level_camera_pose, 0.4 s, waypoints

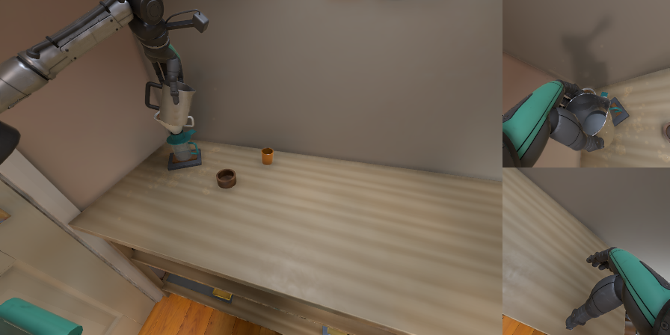R 498 248 92, 0 100 0, 26 0 96, 96, tips 15 -12 123, 21 106 124, 4 106 125, -13 107 122, -28 104 102. L -217 164 537, -11 99 0, 16 2 -99, 71, tips 17 -4 126, 21 -89 126, 4 -90 126, -13 -84 121, -27 -86 109. Base. Head 15 33. Camera 479, -2 64 77, 100 3 0
R625562273500600500526500596096t500500500i500500500m500500500r500500500l500500500 L446541384489599500516502401071t500500500i500500500m500500500r500500500l500500500 B500500500 E500500

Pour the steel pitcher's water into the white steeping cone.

L469549373496600501516502401056t500471498i499519499m500511498
